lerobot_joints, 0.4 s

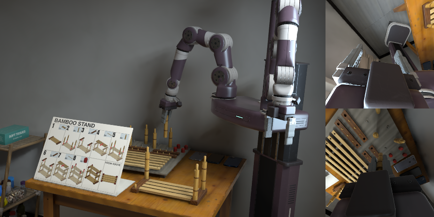R joints 63 12 55 97 -26 5 34, 209 -504 205, 6 -20 -98, -95 -32 1, 19. L joints 51 0 14 143 0 22 -51, 192 353 333, 1 1 -100, 1 -100 -1, 94. Torso joints 846. Base. Camera 1202 1410 695, -44 -87 -19, -89 45 5
{"right_j1.pos": 63.3, "right_j2.pos": 12.2, "right_j3.pos": 54.8, "right_j4.pos": 96.9, "right_j5.pos": -26.1, "right_j6.pos": 4.5, "right_j7.pos": 33.6, "right_grip.pos": 20, "left_j1.pos": 51.1, "left_j2.pos": 0.2, "left_j3.pos": 14.3, "left_j4.pos": 143.1, "left_j5.pos": 0.0, "left_j6.pos": 21.9, "left_j7.pos": -50.7, "left_grip.pos": 100, "t1.pos": 845.7, "forward.pos": 0.0, "left.pos": 0.0, "turn_left.pos": 0.0}

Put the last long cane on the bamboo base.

{"right_j1.pos": 45.9, "right_j2.pos": 6.0, "right_j3.pos": 54.6, "right_j4.pos": 101.1, "right_j5.pos": -23.3, "right_j6.pos": 7.4, "right_j7.pos": 37.2, "right_grip.pos": 0, "left_j1.pos": 51.2, "left_j2.pos": 0.2, "left_j3.pos": 14.3, "left_j4.pos": 143.0, "left_j5.pos": 0.2, "left_j6.pos": 21.9, "left_j7.pos": -50.9, "left_grip.pos": 100, "t1.pos": 845.8, "forward.pos": -0.2, "left.pos": 0.0, "turn_left.pos": 0.0}
